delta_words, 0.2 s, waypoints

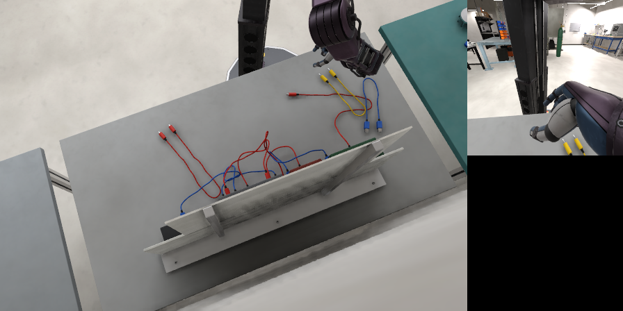R 251 1007 654, -63 77 3, 4 0 100, 28, tips 13 11 104, 13 67 105, 6 36 62, -8 33 56, -18 32 50. Base. Camera 2058, -2 95 30, 100 2 0

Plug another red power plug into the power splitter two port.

R left 2 near 1 tipnear 1 open 1t500499500i500501500m500500500r500501499l500500500 B483452500
